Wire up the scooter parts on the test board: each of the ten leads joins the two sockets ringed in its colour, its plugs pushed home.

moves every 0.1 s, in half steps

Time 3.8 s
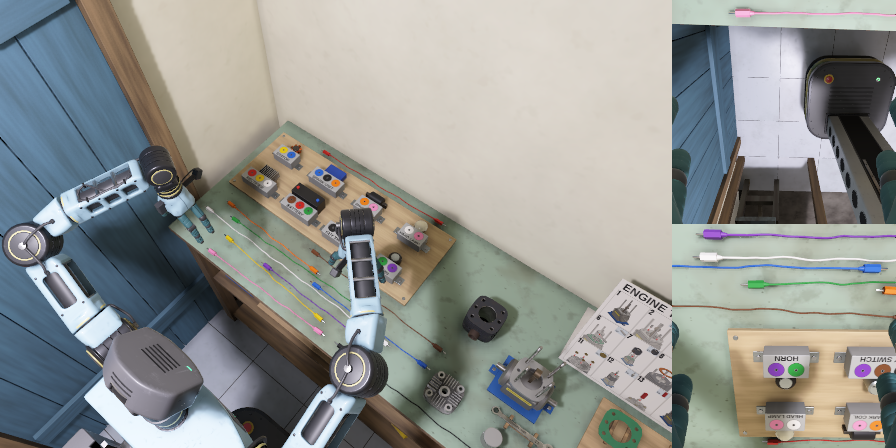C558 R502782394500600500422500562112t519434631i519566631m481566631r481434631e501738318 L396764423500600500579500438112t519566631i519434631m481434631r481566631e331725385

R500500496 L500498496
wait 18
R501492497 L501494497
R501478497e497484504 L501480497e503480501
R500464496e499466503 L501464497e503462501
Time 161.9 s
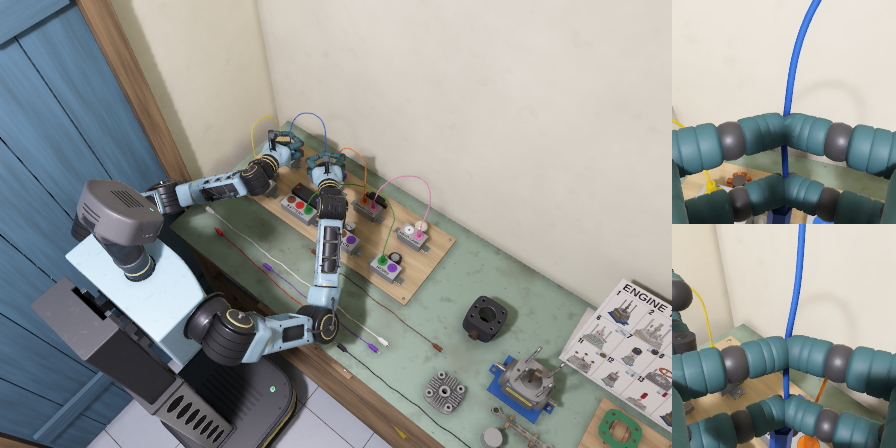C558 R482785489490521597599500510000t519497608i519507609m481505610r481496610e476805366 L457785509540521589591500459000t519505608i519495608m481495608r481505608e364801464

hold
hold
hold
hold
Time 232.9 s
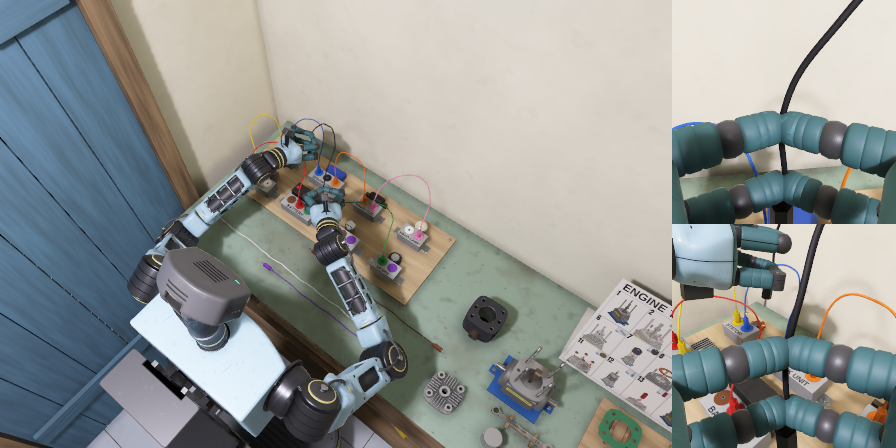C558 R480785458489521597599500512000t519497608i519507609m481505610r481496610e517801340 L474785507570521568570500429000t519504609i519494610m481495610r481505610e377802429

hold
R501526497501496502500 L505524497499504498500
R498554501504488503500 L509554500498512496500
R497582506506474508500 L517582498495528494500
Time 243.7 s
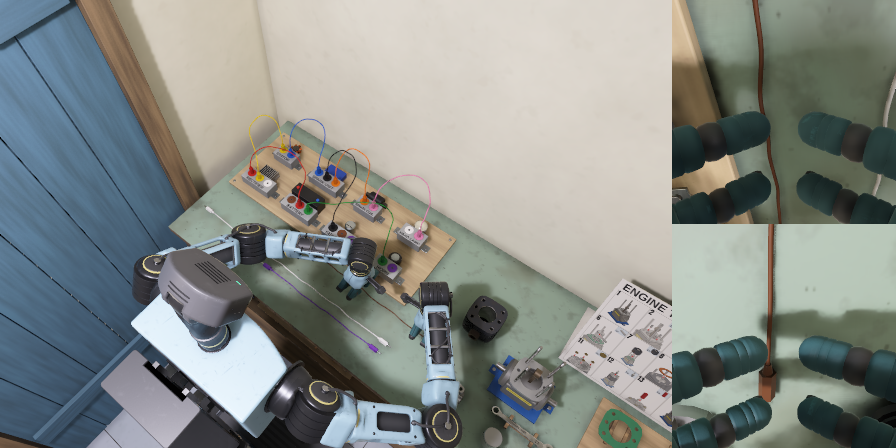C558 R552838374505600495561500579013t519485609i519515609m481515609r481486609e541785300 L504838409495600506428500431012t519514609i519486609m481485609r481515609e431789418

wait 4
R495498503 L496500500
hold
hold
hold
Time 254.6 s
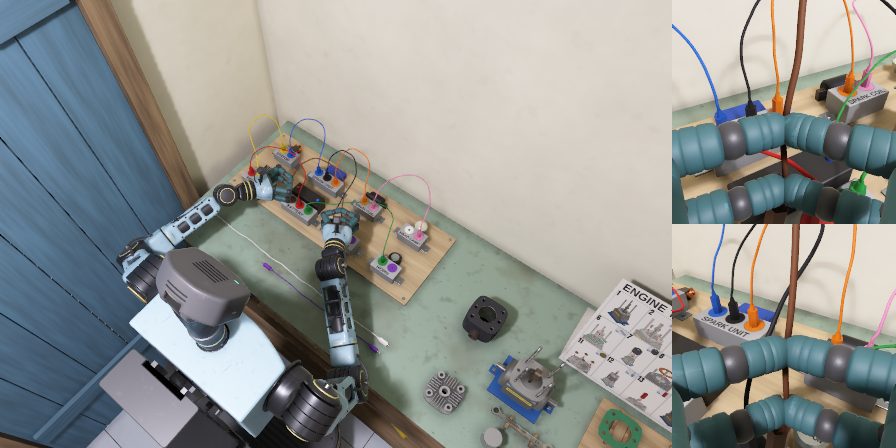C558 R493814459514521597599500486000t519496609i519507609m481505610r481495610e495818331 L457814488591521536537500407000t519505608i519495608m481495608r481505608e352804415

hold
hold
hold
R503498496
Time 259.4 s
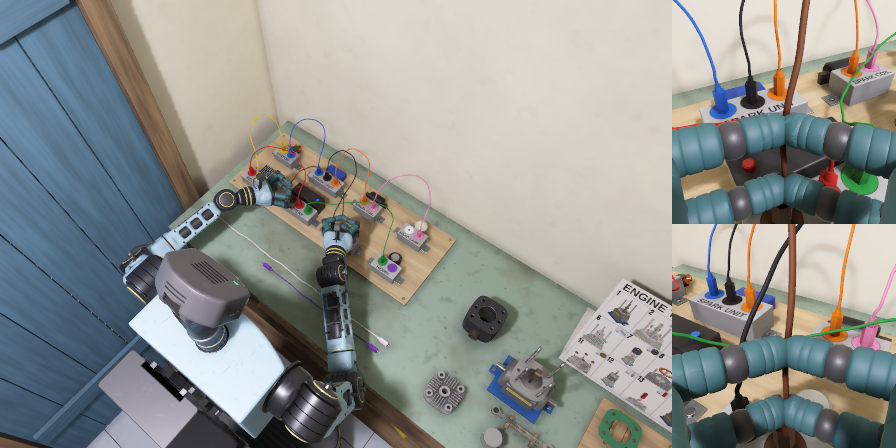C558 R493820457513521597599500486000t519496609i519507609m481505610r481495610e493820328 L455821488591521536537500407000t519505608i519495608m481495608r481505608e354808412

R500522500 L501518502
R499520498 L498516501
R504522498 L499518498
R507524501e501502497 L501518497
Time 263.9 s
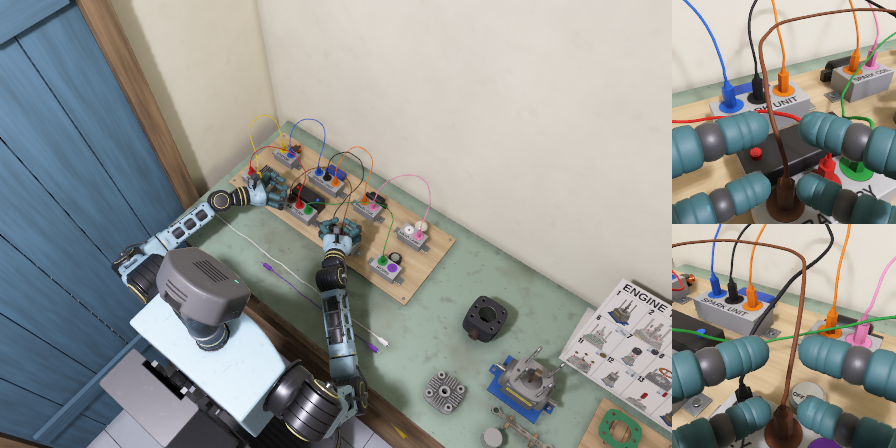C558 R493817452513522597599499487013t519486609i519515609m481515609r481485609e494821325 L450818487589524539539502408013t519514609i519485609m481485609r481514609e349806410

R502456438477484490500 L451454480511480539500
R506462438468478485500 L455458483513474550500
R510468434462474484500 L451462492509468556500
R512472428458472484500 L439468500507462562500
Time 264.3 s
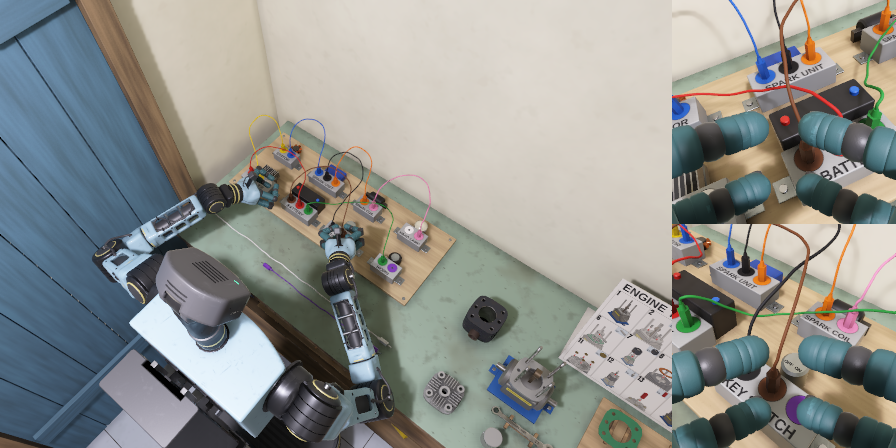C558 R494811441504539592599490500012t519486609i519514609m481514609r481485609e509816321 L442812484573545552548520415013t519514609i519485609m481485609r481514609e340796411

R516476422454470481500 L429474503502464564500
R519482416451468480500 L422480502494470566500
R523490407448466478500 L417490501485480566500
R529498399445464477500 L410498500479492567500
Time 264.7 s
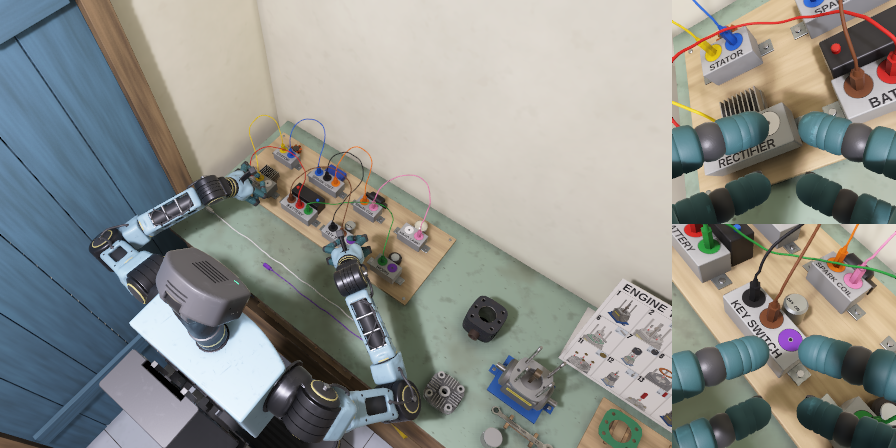C558 R497809427495563578596481522012t519486609i519514609m481514609r481485609e524807319 L428810485542569559550537422013t519514609i519485609m481485609r481514609e339790416

R530508394442464476500 L408506496473506564500
R532516393443464478500 L407514495468520560500
R532522397444466480500 L412522492464534553500
R531528405447468480500 L418528491463544546500
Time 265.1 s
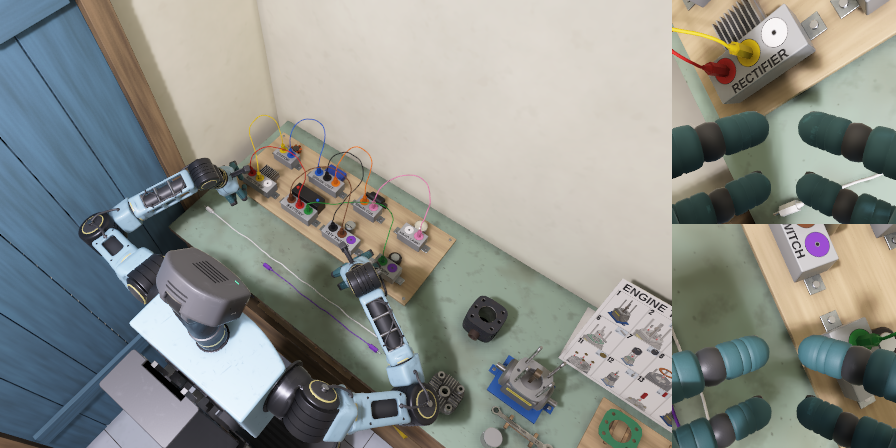C558 R501812411492582556587479544012t519486609i519514609m481514609r481485609e532798315 L414813484523586545531537413013t519514609i519485609m481485609r481514609e336778421

R529532413451470480500 L424532488465552541500
R527536418455472483500 L430534487468558535500
R524538424458474484500 L436536486473560530500
R522542430460476485500 L442538485476562528500
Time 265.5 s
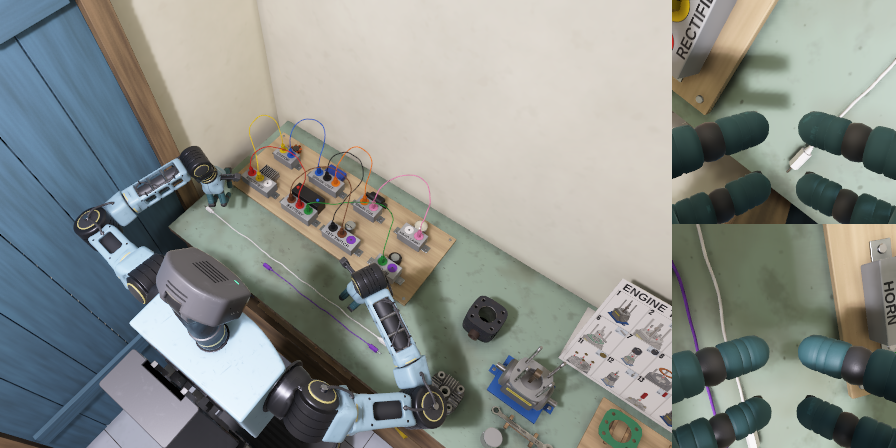C558 R506818396494595531576484563012t519486609i519514609m481514609r481485609e536793313 L402819483514597522494523403013t519514609i519485609m481485609r481514609e335773422

R521544437463478485500 L444542484480564526500
R519550441466478486500 L447544485483566524500
R515550447468480485500 L454546486487564523500
R513550455470482486500e506490503 L460546487491558521500
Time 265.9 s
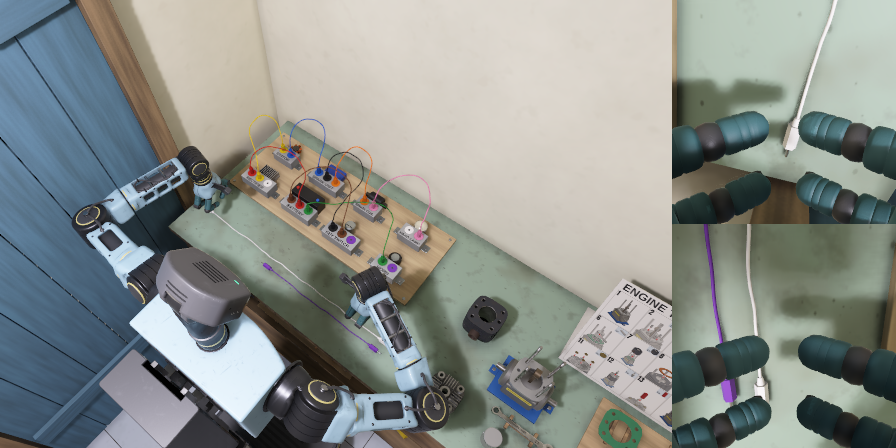C558 R509828385501600509565493576012t519486609i519514609m481514609r481485609e537792311 L392828480504600507451508413013t519514609i519485609m481485609r481514609e335770423

R510550463474484489500e508484507 L467546488494546519500
R509548470477486491500e508486507 L473546492498532517500
R507544478484490495500e504494503 L481542494500520513500
R504536487 L488534495
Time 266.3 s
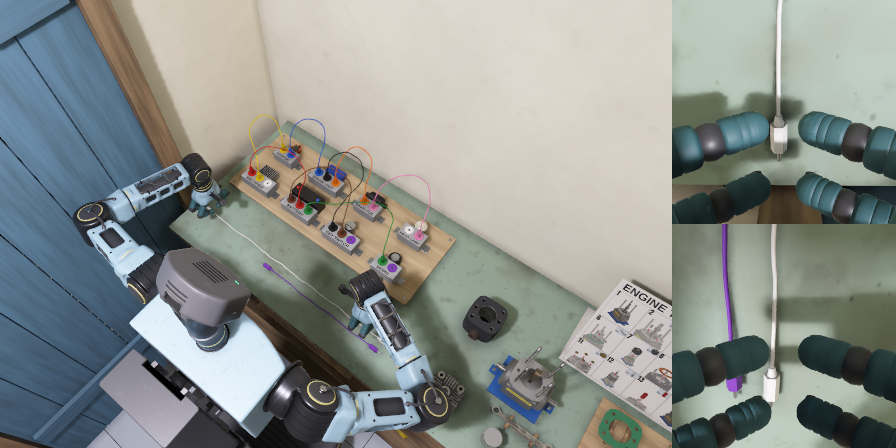C558 R511836380505600497559500581012t519486609i519514609m481514609r481485609e538790312 L388836479495600505435501424013t519514609i519485609m481485609r481514609e335769424

R501524493 L495522496
hold
L500502496500500500500
hold
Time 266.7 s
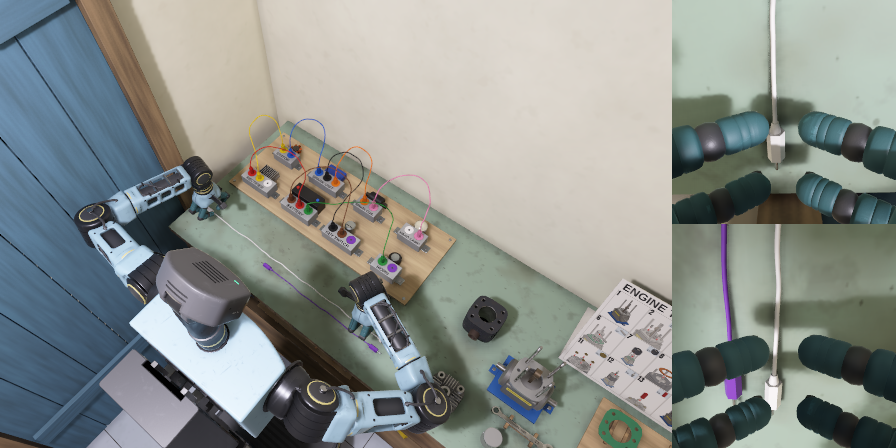C558 R511838380505600496558500581012t519486609i519514609m481514609r481485609e537791312 L387838479495600505434500425013t519514609i519485609m481485609r481514609e336771424

R501500497
hold
R500502496 L500500496
R503512492500502500500 L506510495
R504526487500506500500 L512526494
R507550483500510500500 L519548492
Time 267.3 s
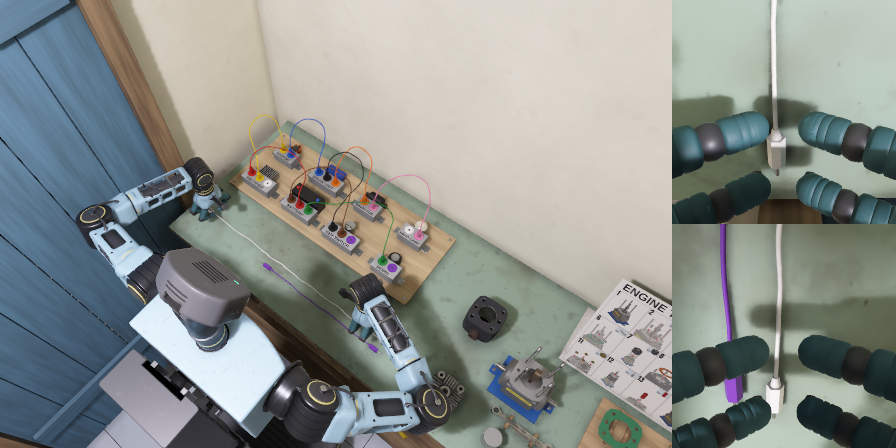C558 R511840379505600496559500580012t519486609i519514609m481514609r481485609e537791311 L388840479495600505434500425013t519514609i519485609m481485609r481514609e336773423

R507564483500514500500 L520562492
R506556486 L517556493
R503536492 L509536495
R500520496 L503518496
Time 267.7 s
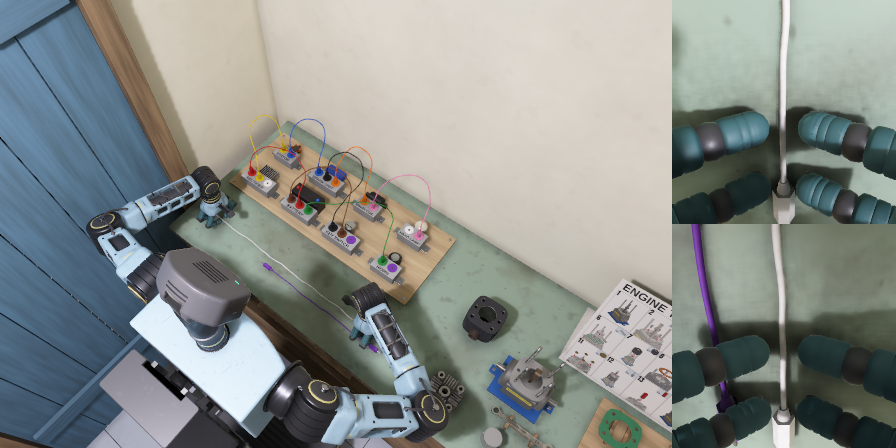C558 R512849377505600495564501577012t519486609i519514609m481514609r481485609e536794308 L391849478495600505434500425013t519514609i519485609m481485609r481514609e339781423

L500510496500498500500
R498506496
hold
R501504497 Lt500501500
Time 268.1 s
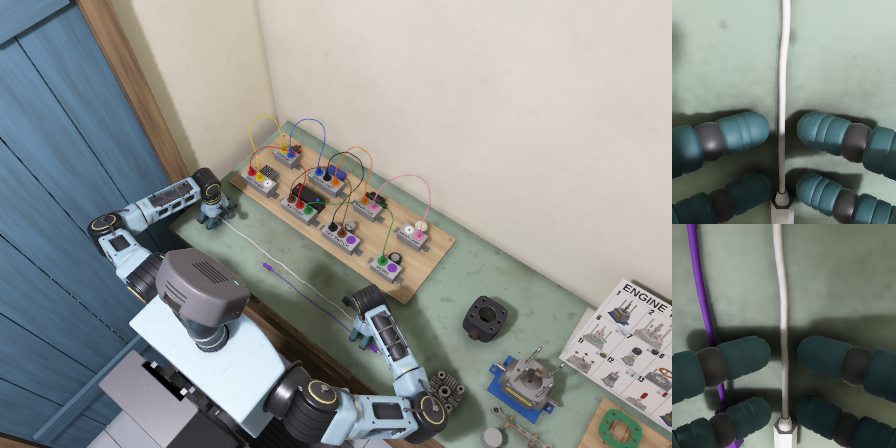C558 R512850377505600496564500577011t519486609i519514609m481514609r481485609e536794307 L391850478495600504435500424012t519514609i519485609m481485609r481514609e340782423

hold
Rt500499501 Li500500501
Ri500501501 Lt500501501
Rt500504501i500496501m500495500r500505500 Lt500496501i500504501m500505500r500495500
hold
Rt500505501i500496501m500495500r500505500 Lt500495501i500505501m500505500r500495500
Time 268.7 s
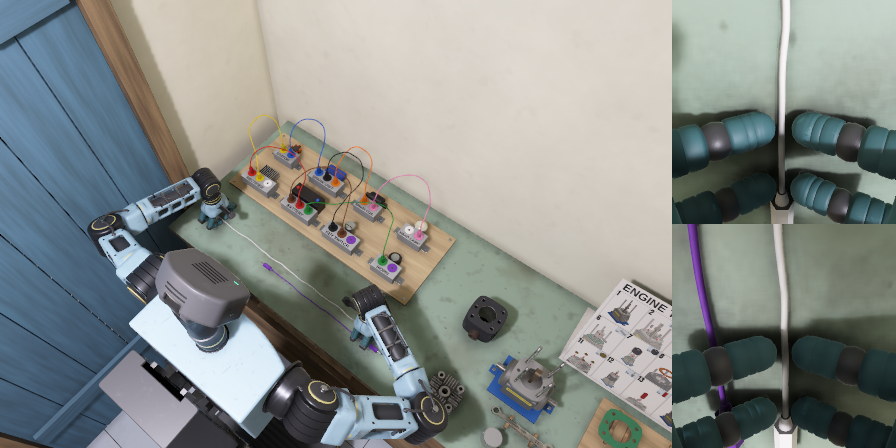C558 R512850377505600496564500577005t519490609i519511609m481511609r481489609e536794307 L391850478495600504435500424006t519511609i519489609m481489609r481511609e340782423

Rt500505500i500496500m500495500r500505500 Lt500495500i500505500m500505500r500495500
Rt500505500i500496500m500495500r500505500 Lt500495500i500505500m500505500r500495500
Ri500496501m500495500r500505500 Lt500495500i500505500m500505500r500495500
R499502498t500504501i500496501m500495500r500505500 Lt500496501i500504501m500505500r500495500
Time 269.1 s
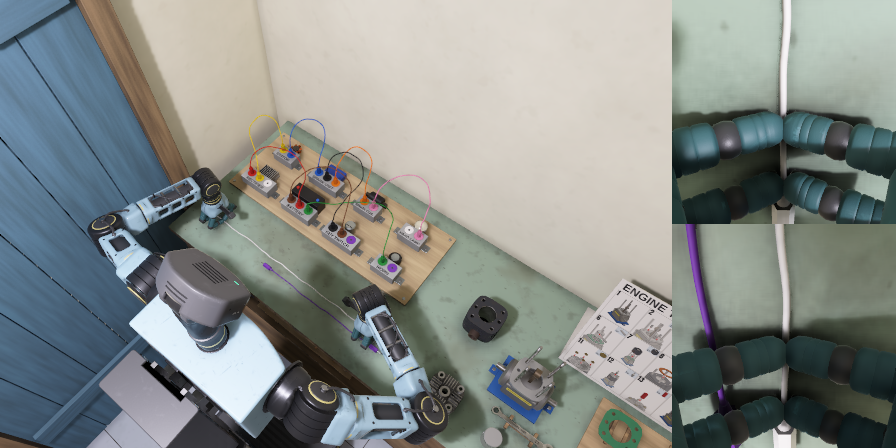C558 R512850377505600496564500577000t519494609i519508609m481507610r481493610e536794307 L391850478495600504435500424000t519506609i519493609m481493610r481507610e340782423

Rt500504501i500496501m500494500r500506500 Lt500495500i500505500m500506499r500494499
Rt500505500i500495500m500494499r500506499 Lt500495500m500507499r500494499
Ri500497500m500496498r500507498 Lt500495499i500506499m500505498r500494498
Rt500508493i500488490m500486487r500514487 Lm500502497r500498497
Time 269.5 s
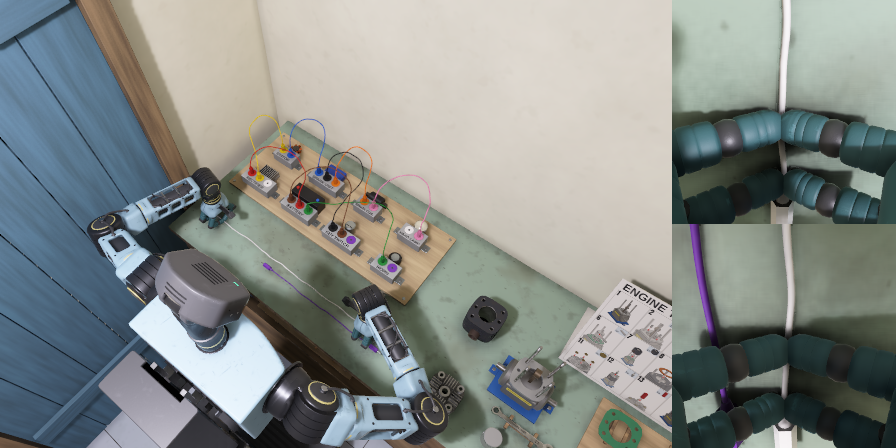C558 R512850377505600496564500577000t519496610i519508610m481506612r481494612e536794307 L391850478495600504435500424000t519504611i519492611m481494613r481506612e340782423

Rt500514485i500478478m500477474r500523474 Lt500498498i500507498
Rt500518479i500474467m500473463r500526463 Lt500494495i500508494m500510492r500490492
Ri500475469 Lt500487487i500518482m500520480r500480481
Rm500474465r500526465 Lt500482480i500524470m500526468r500474469
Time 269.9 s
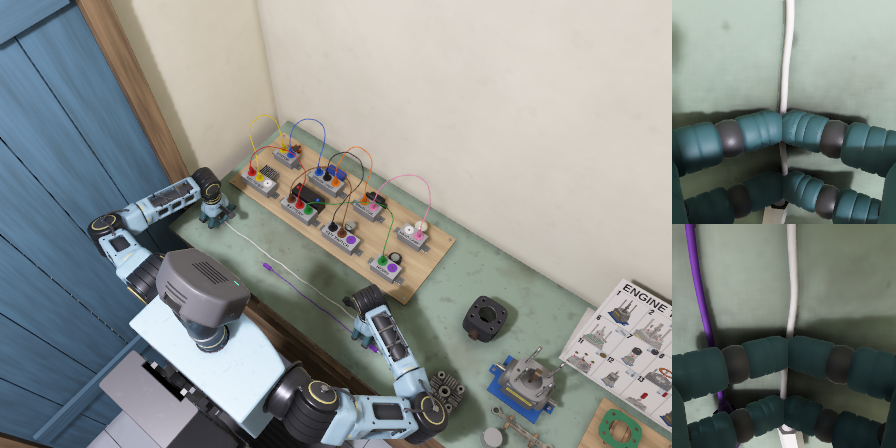C558 R512850377505600496564500577000t519497609i519507609m481505610r481495610e536794307 L391850478495600504435500424000t519504610i519493610m481494611r481505610e340782423

Rt500517481r500525466 Lt500481478i500525467m500527465r500474466
R500488500500500500500 L501488497t500481479
R503462505502500499500 L504462498502500499500
R508436516508504503500 L510436502503490492500
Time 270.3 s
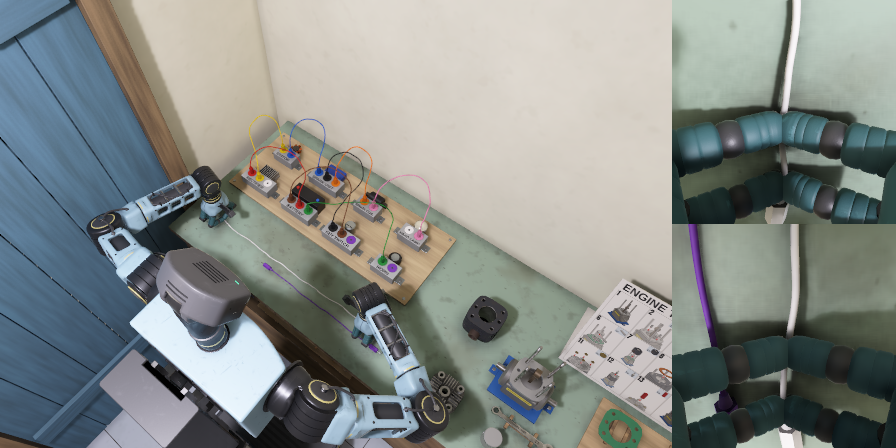C558 R512848377505600496564500577000t519497609i519507609m481505610r481495610e536794308 L391848478495600504435500424000t519504609i519494609m481495610r481505610e339781423

R512422528518508509500 L516422505505476479500i500525468
R519418540526514516500 L524418508506462468500
R524418551532516517500 L533418512508452460500
R529422559535518520500 L539422514508446455500
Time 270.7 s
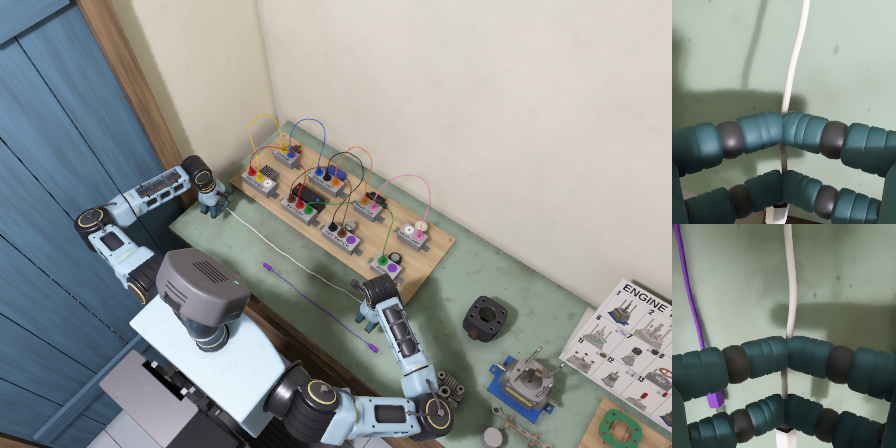C558 R515833385497599511570494571000t519497609i519507609m481505610r481495610e538790307 L397833480512599510455514412000t519504609i519494609m481495610r481505610e335773422

R532428565537518519500 L538426516510444454500
R533434568540518520500 L537432519512442453500
R534438570540518520500 L537436519514442454500
R536442574542520521500e502496499 L538442521516442453500
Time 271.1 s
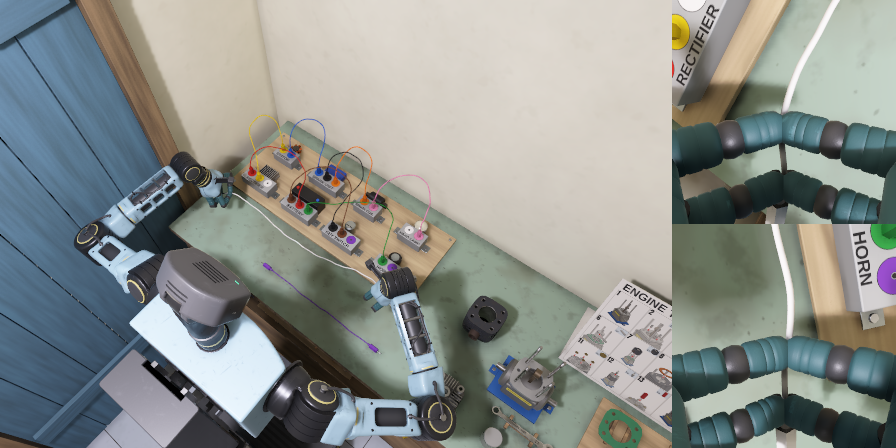C558 R521822398487593533579489561000t519497609i519507609m481505610r481495610e539788306 L404822484533591524493528404000t519504609i519494609m481495610r481505610e333781416

R536444578542520521500 L541446522518444452500
R539450583542520521500 L542450523517446450500
R541454587543520522500 L544452524519448450500
R544460592546522523500 L544458524520450447500
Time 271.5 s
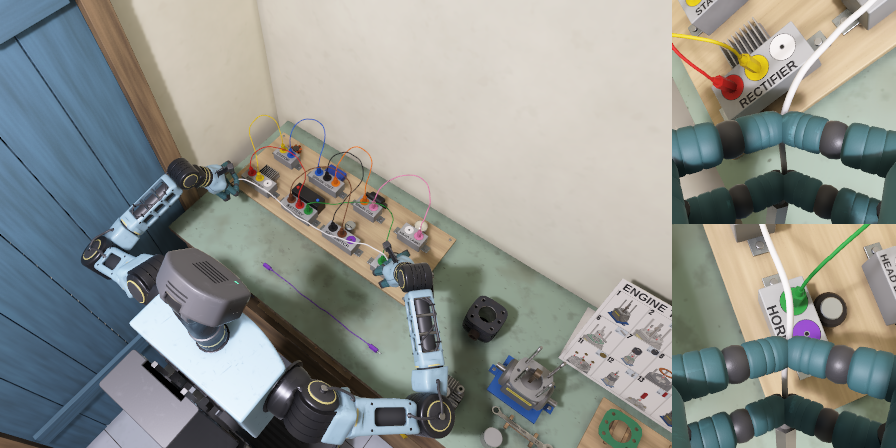C558 R527813413481580557587487548000t519497609i519507609m481505610r481495610e539789308 L411813489546576546532534412000t519504609i519494609m481495610r481505610e335791411

R546466596549522524500 L547464525521452446500
R547472602551524523500 L548470527522454443500
R547480606551524525500 L552474529521458441500
R548488613552526527500 L553484533520460440500
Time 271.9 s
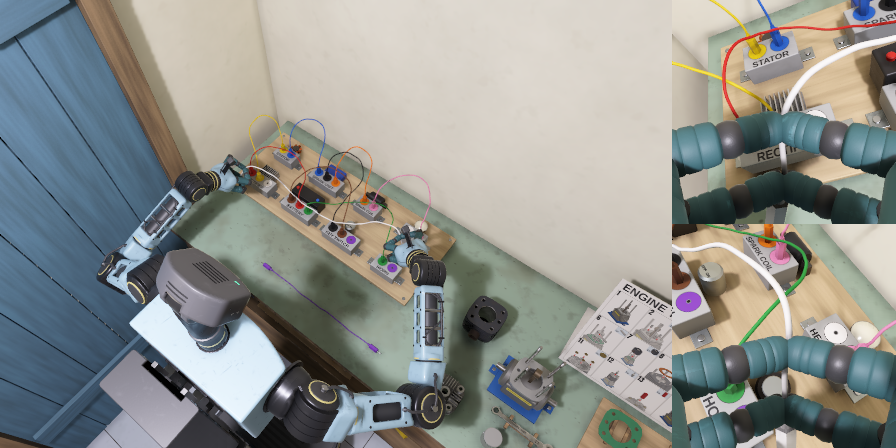C558 R535807432479558579594489532000t519497609i519507609m481505611r481495610e535794314 L420807495552553567565527429000t519504609i519494609m481495610r481505610e341803405

R549498619555528528500 L557496536519464438500
R543510617552526527500 L555508537518468439500
R538522607548524522500 L551520537516472444500
R528530592536520517500 L545528535511478456500
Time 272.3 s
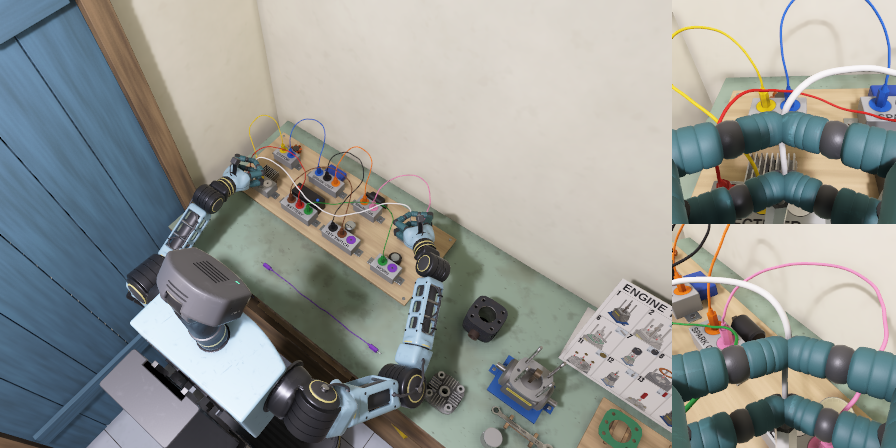C558 R543808452484529594598498517000t519497609i519507609m481505611r481495610e527800327 L428808502552528581583507444000t519504609i519494609m481495610r481505610e357817398

R517534572524516512500 L539532531508486471500e574532486
R506532555 L531530524503492485500e548516502
R499528537505506502500 L519526519e529506508
R496518522 L511518512
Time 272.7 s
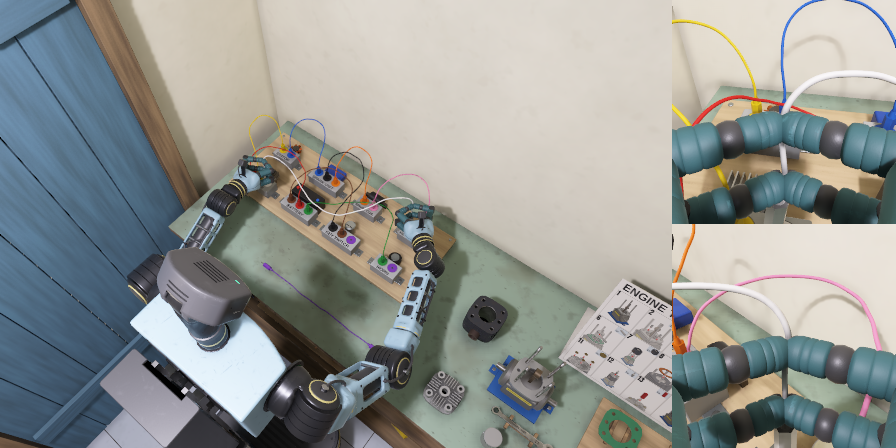C558 R545813461488521597599501512000t519497609i519507609m481505611r481495610e520801338 L433813507550521584586500449000t519504609i519494609m481495610r481505610e367821397

hold
hold
hold
hold
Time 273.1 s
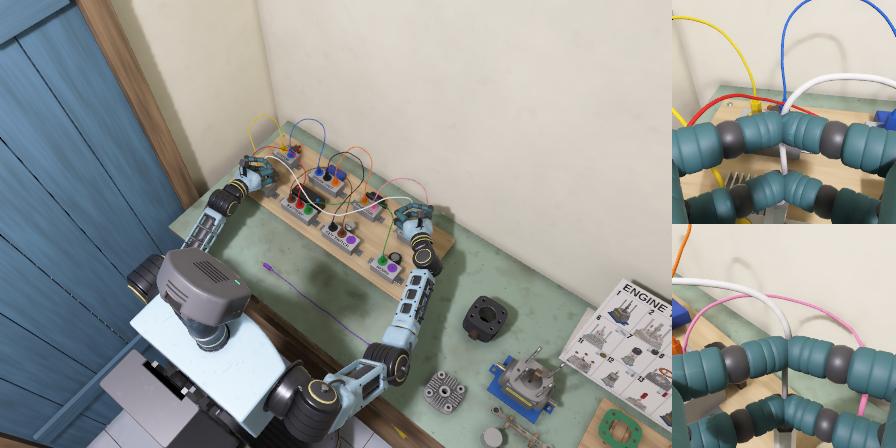C558 R545814463489521597599500512000t519497609i519507609m481505611r481495610e518800339 L434814508550521584586500449000t519504609i519494609m481495610r481505610e368821397

hold
hold
R498500496
hold
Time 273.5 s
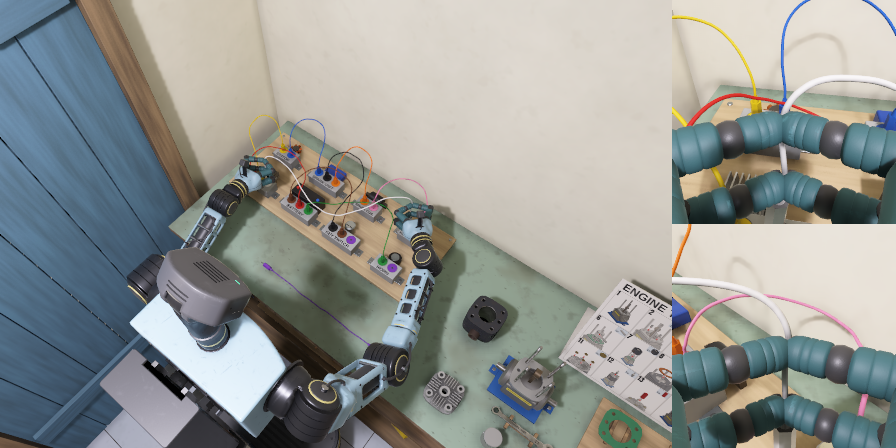C558 R545814463489521597599500511000t519497609i519507609m481505611r481495610e518801339 L434814508550521584586500449000t519504609i519494609m481495610r481505610e368821397

hold
R498498496
hold
hold
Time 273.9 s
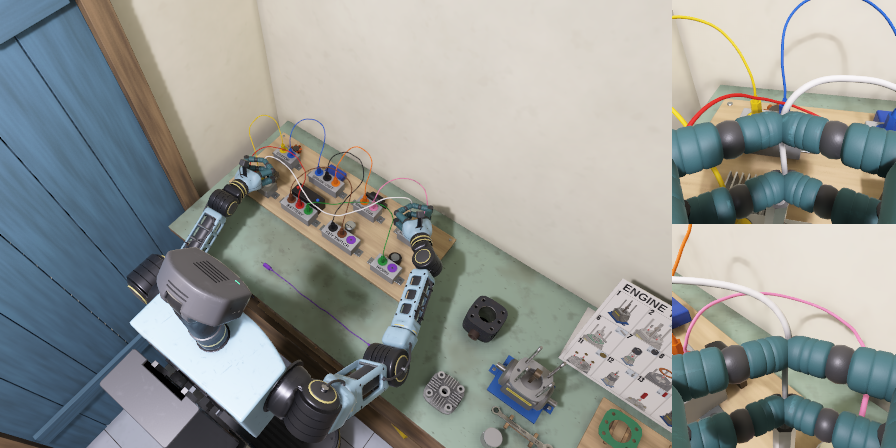C558 R545814462489521597599500511000t519497609i519507609m481505611r481495610e518801339 L434814508550521584586500449000t519504609i519494609m481495610r481505610e368821397

hold
hold
R502510490 L503510494
R503520485 L509522491
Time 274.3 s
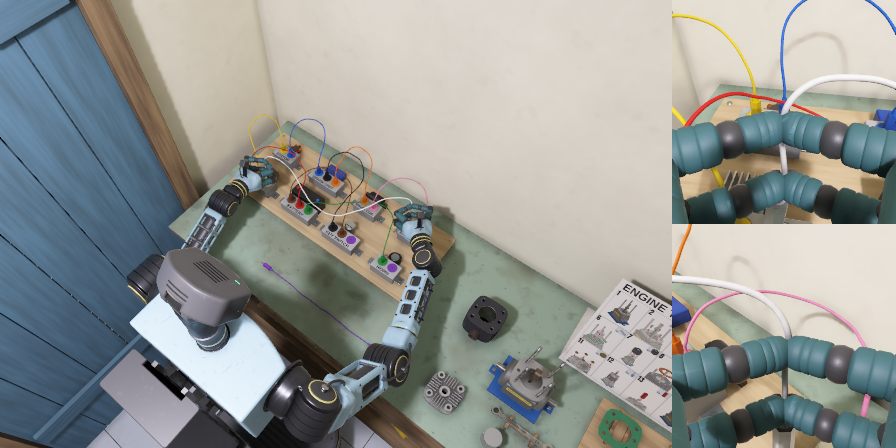C558 R545815462489521597599500511000t519497609i519507609m481505611r481495610e518801339 L434815507550521584586500449000t519504609i519494609m481495610r481505610e368821397

R503522485 L510524493
R502516490 L507518496
R498510496
R497506499 L500504500
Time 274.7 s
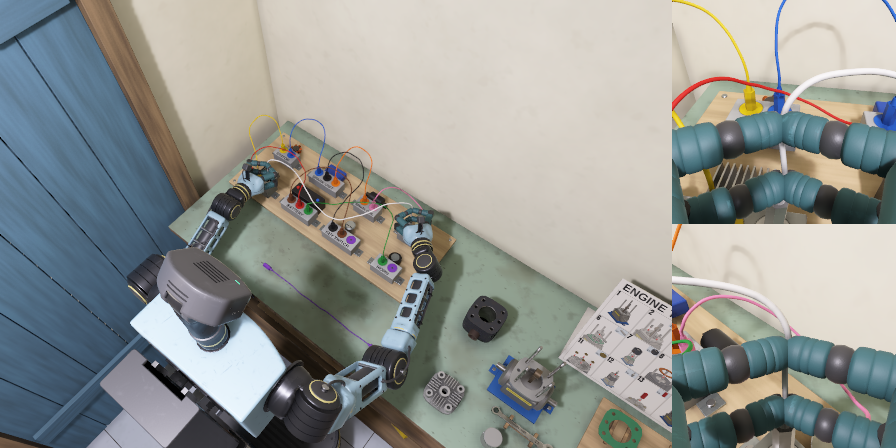C558 R545818461489521597599500512000t519497609i519507609m481505610r481495610e518802338 L435818507550521584586500449000t519504609i519494609m481495610r481505610e369822396

R497504499 L500502500
R499502498 L500502500
R499502498 L500502500
R499502498 L500504500
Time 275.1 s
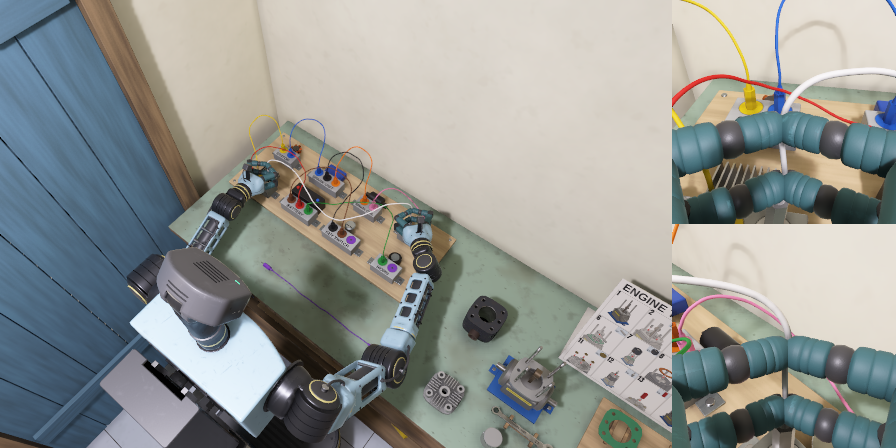C558 R545819461489521597599500512000t519497609i519507609m481505610r481495610e517802339 L435819507550521584586500449000t519504609i519494609m481495610r481505610e370822396

R499504498 L500504500
R499504498 L500504500
R498504501
R499504498 L499504498
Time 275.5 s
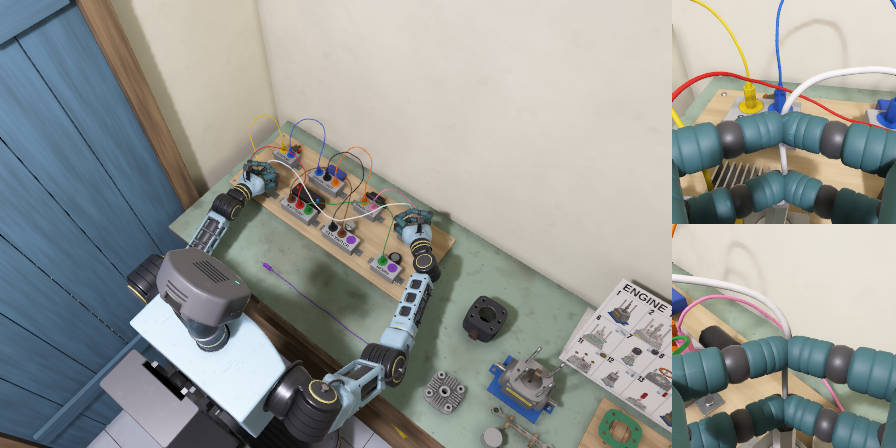C558 R545820461489521597599500512000t519497609i519507609m481505610r481495610e517802339 L435820508550521584586500449000t519504609i519494609m481495610r481505610e370822396

R499504494 L496504497
R498504488 L491504496
R499504485 L488504495
R499506485 L486504494
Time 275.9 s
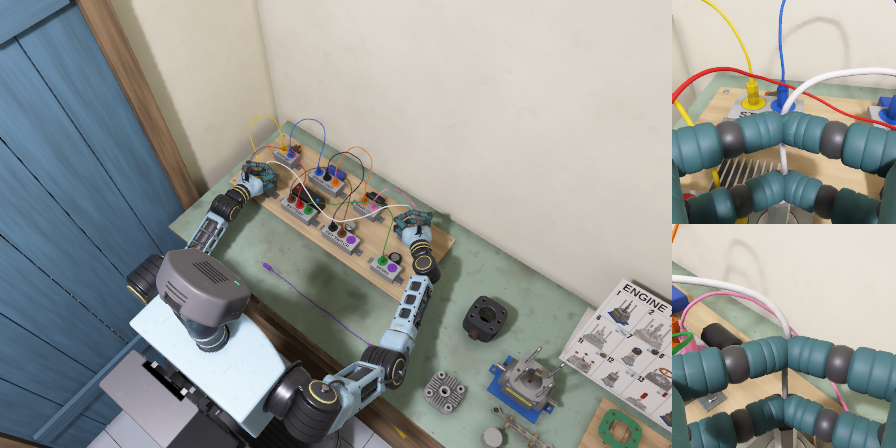C558 R545820460489521597599500512000t519497609i519507609m481505610r481495610e517803338 L434820507550521584586500449000t519504609i519494609m481495610r481505610e369822396

hold
R499504494
hold
hold
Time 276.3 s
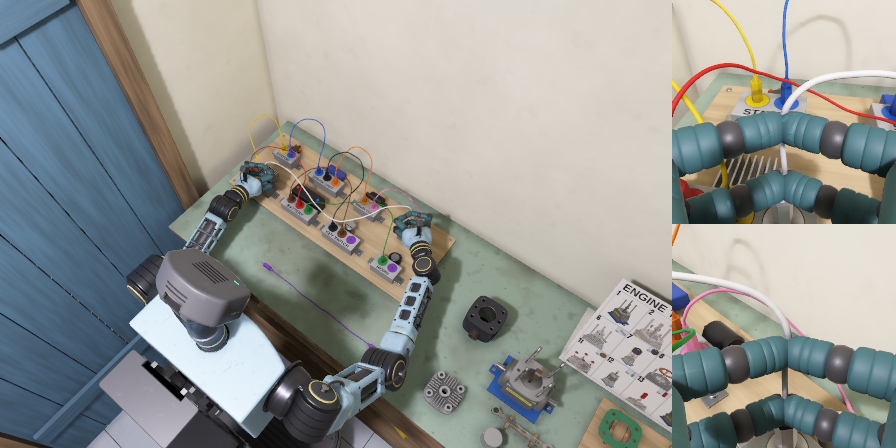C558 R544820459489521597599500512000t519497609i519507609m481505610r481495610e517803337 L433820507550521584586500449000t519504609i519494609m481495610r481505610e368821395

R499510498 L502508499
R499518498 L503516501
R499520498 L501518502
R498520496 L498518501
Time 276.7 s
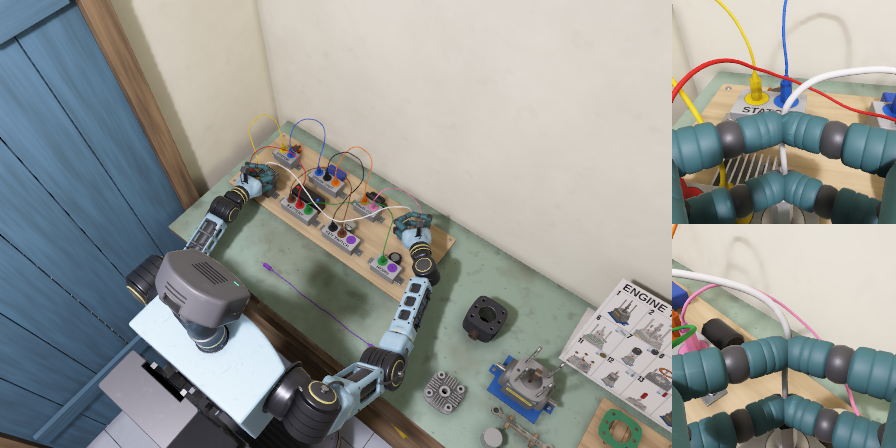C558 R544821459489521597599500512000t519497609i519507609m481505610r481495610e516803338 L433822507550520584586500449000t519504609i519494609m481495610r481505610e368821395

R501522497 L500520500
R502524499 L504522500
R501524502 L504522503
R499522503 L503520505
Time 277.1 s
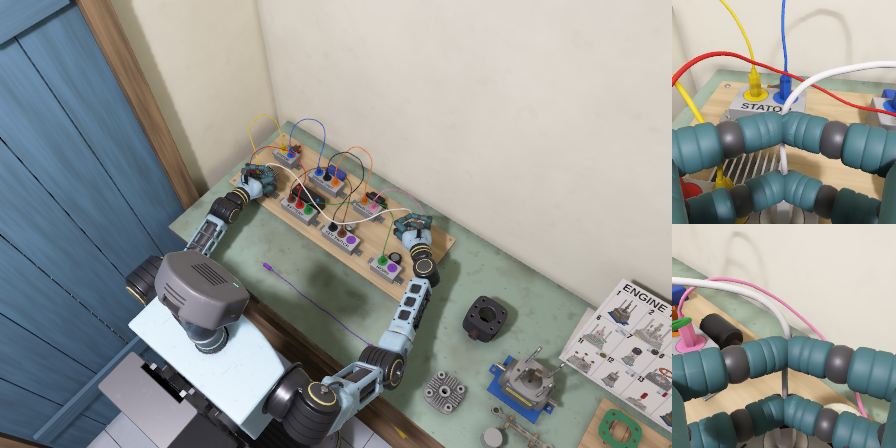C558 R545823459489521597599500512000t519497609i519507609m481505610r481495610e516803339 L433823507550520584586500449000t519504609i519494609m481495610r481505610e368822395

R499522503 L500522504
R499524503
Li500524469m500526466
Ri500475470 Lt500482482i500523473m500525470r500476470
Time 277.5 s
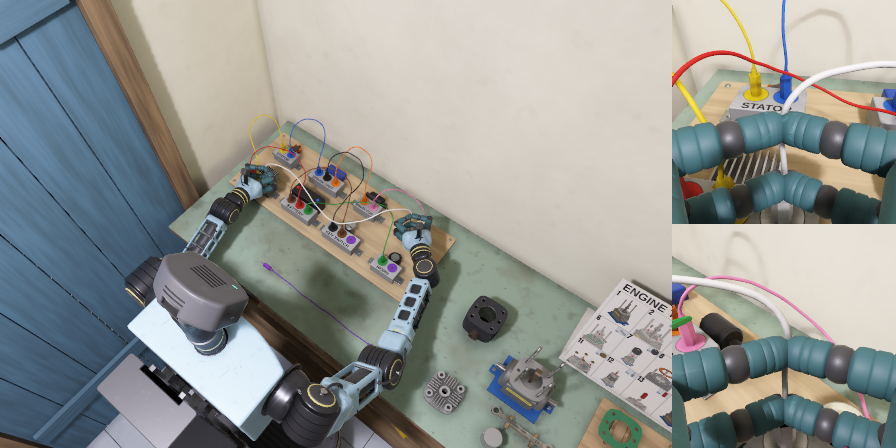C558 R545823459489521597599500512000t519497609i519507609m481505610r481495610e516803340 L433823507550520584586500449000t519504609i519494609m481495610r481505610e368821396

Rt500516484i500476474m500476470r500524470 Lt500484484i500522476m500523473r500477473
Rt500515485i500478476m500477473r500523473 L503522505t500485486i500520479m500522477r500479477
Rt500513488i500479480m500478477r500521477 Lt500486488i500518482m500520480r500480480
Rt500512489i500481483m500480480r500519480 Lt500488490i500516485m500518483r500482483
R499518503t500511490i500482485m500481482r500518482 L502516504t500490491i500514488m500516486r500485486
R498508501i500483485m500482482 L501506502t500491493i500512491m500513489r500487489
R498500501t500509492i500485488m500484486r500515486 L501500502t500493495i500509494m500510492r500490492
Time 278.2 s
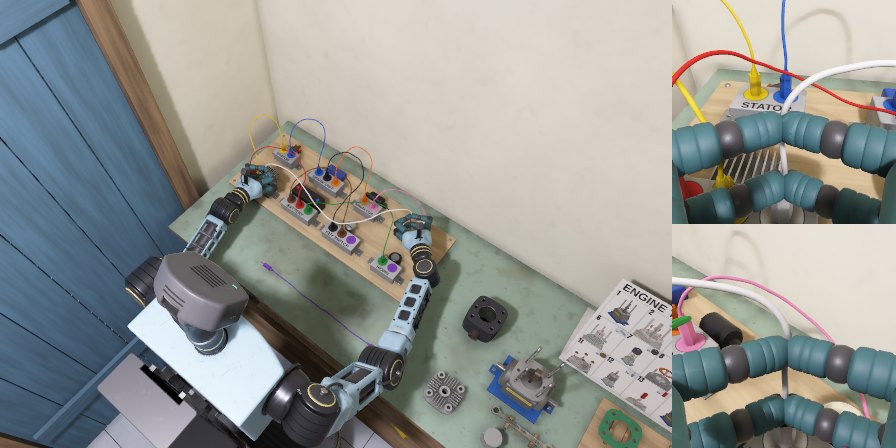C558 R545823459489521597599500512000t519497609i519507609m481505611r481495610e516803339 L433823507550521584586500449000t519504610i519493610m481495610r481505611e368822395

R498496501t500508494i500487491m500486489r500513489 L500494500500500500500i500509493m500511492r500489492
R497494499i500487490m500486488r500514488 L500492500t500492494i500510492m500512491r500488491
R495492498t500509493i500486489m500485487r500515487 L499492498i500511491r500488490
Rt500509492m500485486r500515486 Lm500513490r500487490
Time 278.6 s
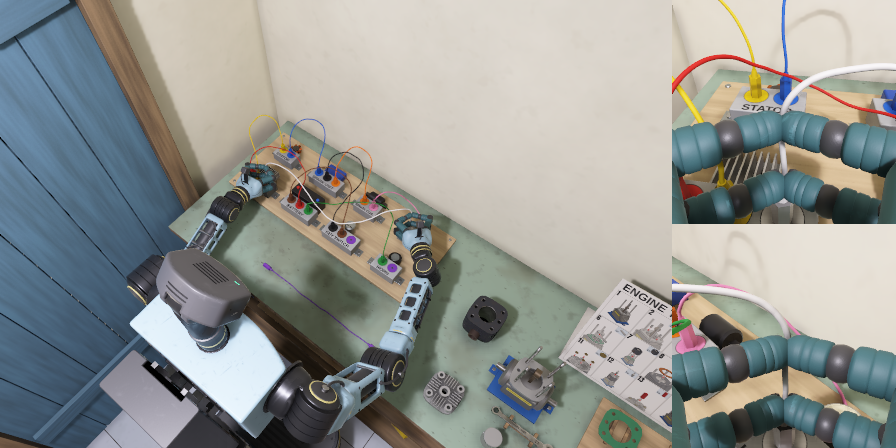C558 R545822459489522597599500511000t519496609i519507609m481505611r481495611e516804338 L433822507550521584586500449000t519504610i519493610m481495611r481506611e368822395

R496494497i500485488m500484486r500516486 Lt500491493i500512490m500513489r500487489
Rt500510491i500484487m500484485r500516485 Li500513490m500514489r500486489
Rm500483484r500517484 Lt500490492i500513489m500515488r500485488
Ri500484486 Li500514489m500515487r500485487
Rt500511490i500483485m500482483r500518483 Li500514488
Lt500489491i500515487m500516486r500484486
R496498497i500482484m500481482r500519482 L499500498r500483485
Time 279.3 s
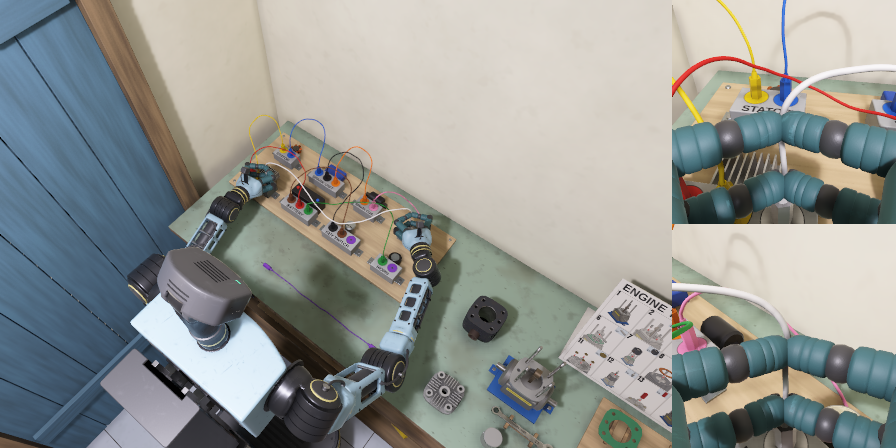C558 R545822459489521597599500512000t519496609i519507609m481505611r481495611e516804337 L433822507550521584586500449000t519504610i519493610m481495611r481506611e368822395

R496502497t500512489m500481481r500519481 L499504498i500516486m500517484
R497504499i500481483 Lt500489490r500483484
R498506501m500480480r500520480 Li500517485m500518483r500482483
R496508497t500513488i500481482m500480479r500520479 Lt500488490
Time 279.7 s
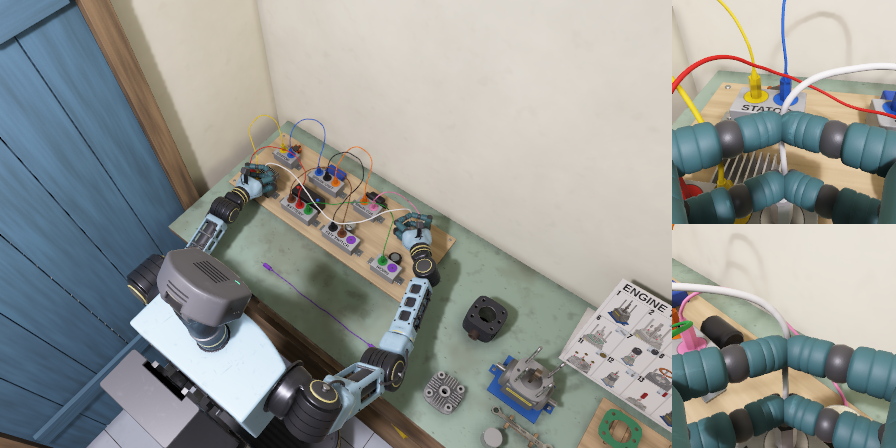C558 R545822459489521597599500512000t519496609i519507609m481505611r481495611e516804338 L433822507550520584586500449000t519504610i519493610m481495611r481505611e368822395

R495508494i500480481 L499502498t500488489i500517484m500519482r500481482
R499510494t500513487i500480480m500479478r500521478 Lt500487488i500518483r500481481
R503512496500500500500m500479477r500521477 Lm500520481
R502514499t500514486i500479479m500478476 Li500519482m500520480r500480480
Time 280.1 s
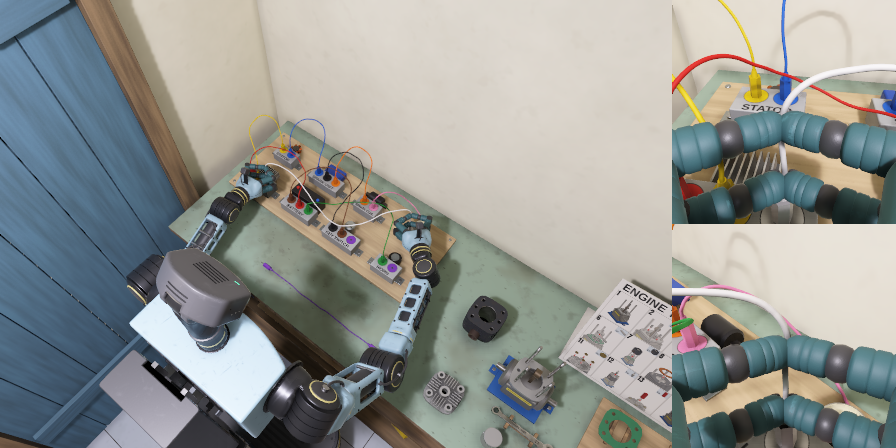C558 R545823459489521597599500512000t519496609i519507609m481505611r481495611e516804338 L433822507550521584586500449000t519504610i519493610m481495611r481505611e368822395

R498516501r500522476 L500502500t500486487i500519481r500480479
R496516497i500479478m500478475r500522475 Lm500521479r500479479
R495518496t500515485i500478477 Li500520480m500521478r500479478
R499520494m500477474r500523474 Lt500486486i500520479r500479477
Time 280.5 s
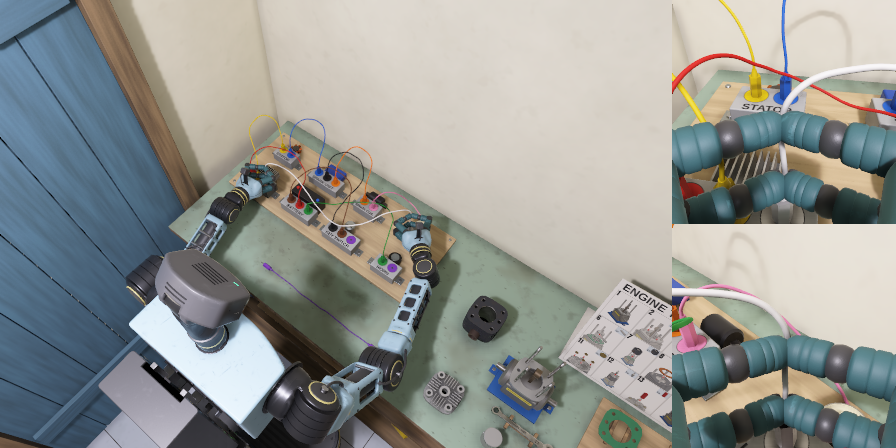C558 R545823459489520597599500512000t519496609i519507609m481505610r481495610e516804338 L433822507550521584586500449000t519504610i519493610m481495611r481505611e368822395

R503522496t500513487i500480480m500479478r500521478 Lt500485486i500521479m500522477r500478477
R502524499t500512489i500482483m500481481r500519481 Lt500485485i500521478m500522476r500478476
R498526501t500510491i500484486m500483484r500517484 Lr500477475
R497528499t500509493i500486489m500485487r500514487 Li500522477m500523475
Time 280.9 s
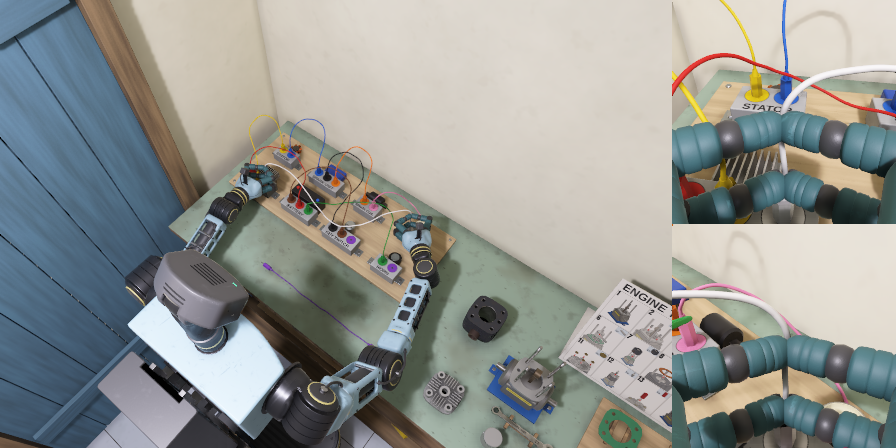C558 R545823459489520597599500512000t519496609i519507609m481505610r481495610e515803339 L433822507550520584586500449000t519504610i519493610m481495611r481505611e368822395

Rt500507494i500489492m500488490r500512490 Lt500484484i500522476m500523474r500477474
R498528496t500505496i500492494m500491493r500509493 Lr500477473
Rt500503498i500494497m500493496r500506496 Lt500484483i500522475m500523473r500476472
Rm500493496 Li500523474m500524472
Lt500483483r500476471
